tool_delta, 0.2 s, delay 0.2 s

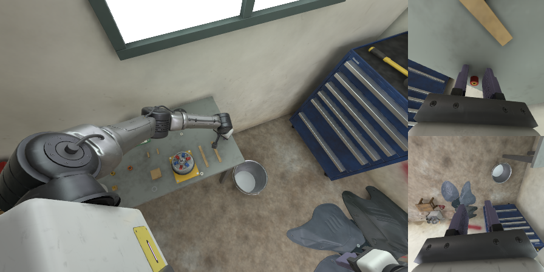R 329 470 -108, 0 100 1, -44 -1 90, 35. L 106 883 418, 8 99 11, -78 -1 62, 30. Base. Head 54 65. Camera 899, 0 91 42, 100 0 0

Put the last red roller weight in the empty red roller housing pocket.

R500500500 L500500500500500500485 B500500500
